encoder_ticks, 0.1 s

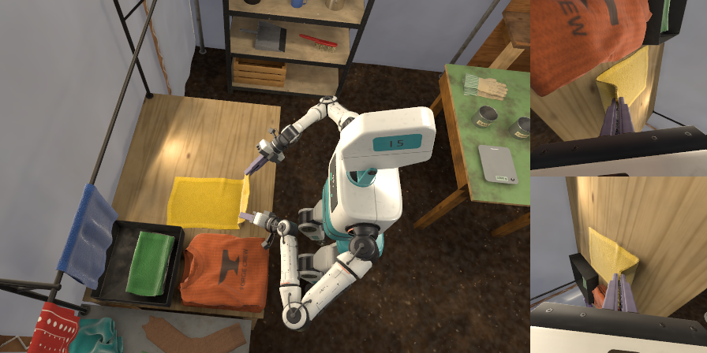R joints 14 55 -28 135 -139 58 134, 463 -153 902, 64 44 -63, -70 -1 -72, 4. L joints 66 47 -87 133 23 -64 -4, 468 53 901, 66 -39 -64, 69 0 72, 3. Torso joints 340. Base. Camera 424 578 2304, -2 -46 -89, -100 -6 6
2203,2678,1735,3589,469,2706,3575,4,2794,2578,1057,3563,2309,1315,2007,3,340,0,0,2048

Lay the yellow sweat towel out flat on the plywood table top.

2159,2690,1738,3600,460,2692,3584,6,2768,2582,1047,3575,2297,1314,2019,0,340,0,0,2048
